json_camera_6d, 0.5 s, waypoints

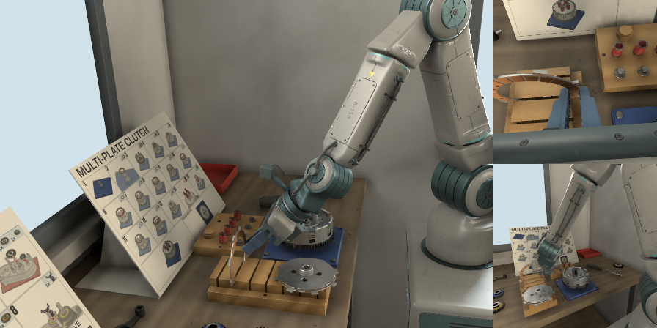R 9 166 1015, -64 63 44, 27 -36 89, 12. Base. Camera 1402, -6 -93 -35
{"arm": {"position": [0.009, 0.166, 1.015], "rotation": [-0.724, -0.687, -0.061, 0.265, -0.359, 0.895], "gripper": 0.012}, "base": [0.000, 0.000, 0.000]}

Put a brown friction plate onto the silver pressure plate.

{"arm": {"position": [0.006, 0.131, 1.001], "rotation": [-0.747, -0.663, -0.047, 0.265, -0.361, 0.894], "gripper": 0.007}, "base": [0.000, 0.000, 0.000]}
